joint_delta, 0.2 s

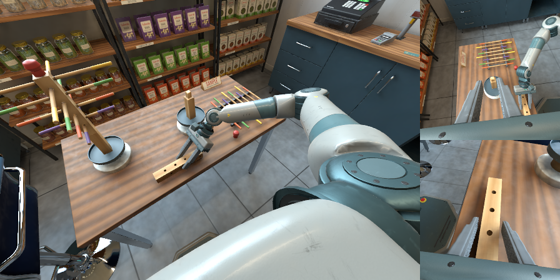R joints 60 50 -87 106 -77 44 -57, 507 -109 788, -8 70 -71, 99 10 -1, 50. L joints 99 2 -40 55 -92 100 -26, 702 -94 1341, 6 -64 -76, -99 -10 0, 30. Torso joints 704. Base. Camera 122 -39 1422, 54 -30 -79, -49 -87 0

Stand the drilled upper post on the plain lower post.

R496497499497495496499500 B500500500
